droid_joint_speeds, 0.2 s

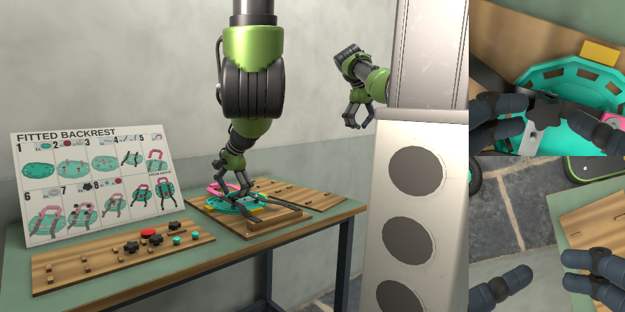R joints 29 -15 128 -37 -95 -120, 308 -426 251, 0 0 -100, 15 99 0, 23, tips 0 -20 129, 12 20 131, -12 20 131. L joints -38 -1 82 -36 -58 -117, 439 12 56, 0 0 -100, 98 21 0, 33, tips 0 26 128, 12 -24 130, -12 -25 130. Torso joints 825. Base. Camera -286 511 355, 81 -56 -19, -57 -82 0

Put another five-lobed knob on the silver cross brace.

[0.00, 0.00, 0.00, 0.00, 0.00, 0.00, 0.82, 0.000, 0.000, 0.000, 0.000, 0.000, 0.000, 0.000, 0.000, 0.000, 0.17, -0.09, 0.26, -0.22, -0.95, 1.01, 0.74, 0.000, 0.014, 0.010, 0.000, -0.019, 0.007, 0.000, -0.011, 0.006, 0.000, 0.000, 0.000, 0.00]
